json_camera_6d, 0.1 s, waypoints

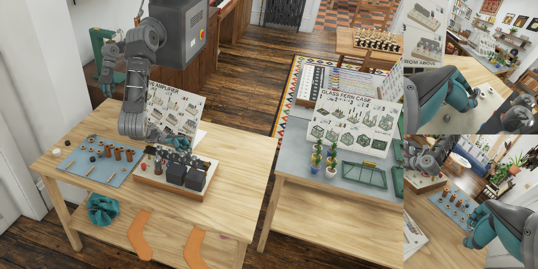R -496 -227 1645, -3 77 64, -19 62 -76, 34, tips 15 22 125, 24 72 126, 7 71 126, -10 40 66. L -68 93 1510, 60 80 -9, -68 44 -58, 5, tips 16 -31 124, 16 -59 125, 7 -45 63, -10 -43 55. Base. Camera 1936, 3 -77 -63
{"right": {"position": [-0.496, -0.227, 1.645], "rotation": [0.981, 0.142, -0.130, -0.191, 0.624, -0.758], "gripper": 0.034, "thumb": [0.015, 0.022, 0.125], "index": [0.024, 0.072, 0.126], "middle": [0.007, 0.071, 0.126], "ring": [-0.010, 0.040, 0.066]}, "left": {"position": [-0.068, 0.093, 1.510], "rotation": [0.427, -0.409, -0.806, -0.679, 0.444, -0.585], "gripper": 0.005, "thumb": [0.016, -0.031, 0.124], "index": [0.016, -0.059, 0.125], "middle": [0.007, -0.045, 0.063], "ring": [-0.010, -0.043, 0.055]}, "base": [0.000, 0.000, 0.000]}

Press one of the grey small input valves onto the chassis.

{"right": {"position": [-0.496, -0.226, 1.646], "rotation": [0.982, 0.141, -0.128, -0.188, 0.626, -0.757], "gripper": 0.034, "thumb": [0.014, 0.022, 0.125], "index": [0.024, 0.072, 0.126], "middle": [0.007, 0.071, 0.126], "ring": [-0.010, 0.041, 0.065]}, "left": {"position": [-0.070, 0.096, 1.513], "rotation": [0.431, -0.405, -0.806, -0.679, 0.443, -0.586], "gripper": 0.000, "thumb": [0.019, -0.063, 0.110], "index": [0.022, -0.028, 0.109], "middle": [0.007, -0.045, 0.063], "ring": [-0.010, -0.043, 0.055]}, "base": [0.000, 0.000, 0.000]}
